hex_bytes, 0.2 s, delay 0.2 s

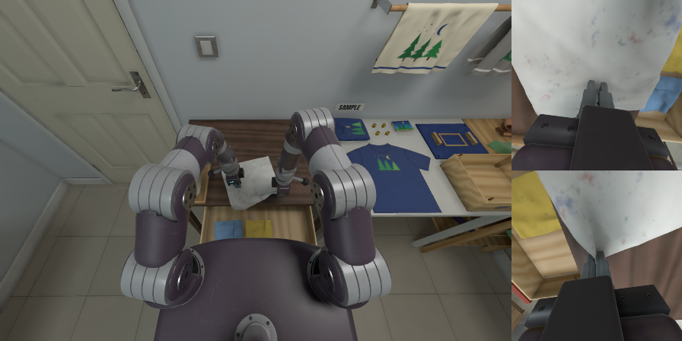R 112 828 409, 0 100 -1, 1 1 100, 5. L -84 838 459, 14 99 0, 0 0 -100, 9. Base. Head 0 57. Camera 1633, 0 84 54, 100 0 0

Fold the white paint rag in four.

800800800800800800FF484475480B800800800E58800800800800800
